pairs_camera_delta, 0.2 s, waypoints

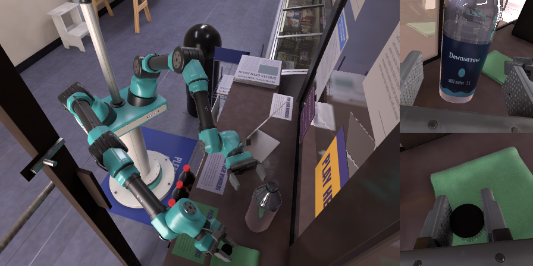R 93 377 773, 78 63 4, -49 64 -58, 34. L 175 166 846, 35 70 -63, -94 26 -24, 94. Camera 1801, 1 -67 -74

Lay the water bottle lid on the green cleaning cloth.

R: position x=+0 y=+0 z=+0 grip=-34 | L: position x=+0 y=+0 z=+0 rotation rx=+0.0 ry=+0.1 rz=+0.1
